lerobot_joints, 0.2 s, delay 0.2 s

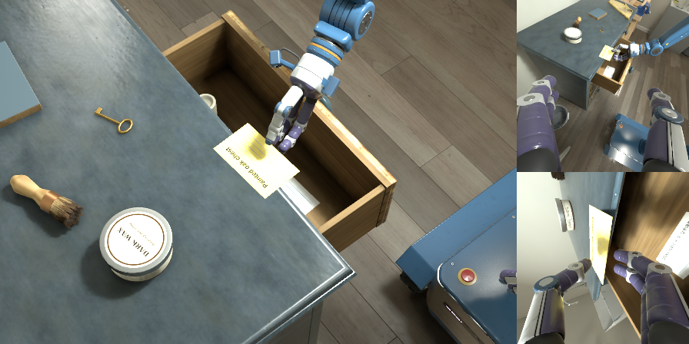R joints 128 39 106 126 -37 -4, 663 -323 193, 85 30 -44, -41 -17 -90, 31, tips 0 -25 145, 12 24 147, -12 24 147. L joints 157 9 94 53 -60 -4, 605 97 467, 25 -77 -59, -91 -40 14, 126, tips 0 75 145, 12 -74 147, -12 -74 147. Torso joints 830. Camera 1102 233 1288, -30 -41 -86, -80 60 -1
{"right_j1.pos": 128.3, "right_j2.pos": 39.3, "right_j3.pos": 106.0, "right_j4.pos": 126.2, "right_j5.pos": -37.4, "right_j6.pos": -3.9, "right_grip.pos": 25, "right_thumb_x.pos": 0.0, "right_thumb_y.pos": -24.6, "right_thumb_z.pos": 145.5, "right_index_x.pos": 11.5, "right_index_y.pos": 24.0, "right_index_z.pos": 146.5, "right_middle_x.pos": -11.5, "right_middle_y.pos": 23.8, "right_middle_z.pos": 146.7, "left_j1.pos": 157.1, "left_j2.pos": 9.2, "left_j3.pos": 93.7, "left_j4.pos": 53.0, "left_j5.pos": -59.9, "left_j6.pos": -4.3, "left_grip.pos": 100, "left_thumb_x.pos": 0.0, "left_thumb_y.pos": 75.1, "left_thumb_z.pos": 145.4, "left_index_x.pos": 11.5, "left_index_y.pos": -74.1, "left_index_z.pos": 146.5, "left_middle_x.pos": -11.5, "left_middle_y.pos": -74.1, "left_middle_z.pos": 146.5, "t1.pos": 830.4}

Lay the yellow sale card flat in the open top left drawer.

{"right_j1.pos": 125.5, "right_j2.pos": 33.3, "right_j3.pos": 104.6, "right_j4.pos": 135.8, "right_j5.pos": -41.4, "right_j6.pos": -3.3, "right_grip.pos": 25, "right_thumb_x.pos": 0.0, "right_thumb_y.pos": -24.9, "right_thumb_z.pos": 145.5, "right_index_x.pos": 11.5, "right_index_y.pos": 24.0, "right_index_z.pos": 146.1, "right_middle_x.pos": -11.5, "right_middle_y.pos": 23.6, "right_middle_z.pos": 146.4, "left_j1.pos": 157.2, "left_j2.pos": 9.1, "left_j3.pos": 93.8, "left_j4.pos": 53.1, "left_j5.pos": -59.9, "left_j6.pos": -4.3, "left_grip.pos": 100, "left_thumb_x.pos": 0.0, "left_thumb_y.pos": 75.1, "left_thumb_z.pos": 145.4, "left_index_x.pos": 11.5, "left_index_y.pos": -74.1, "left_index_z.pos": 146.5, "left_middle_x.pos": -11.5, "left_middle_y.pos": -74.1, "left_middle_z.pos": 146.5, "t1.pos": 830.3}
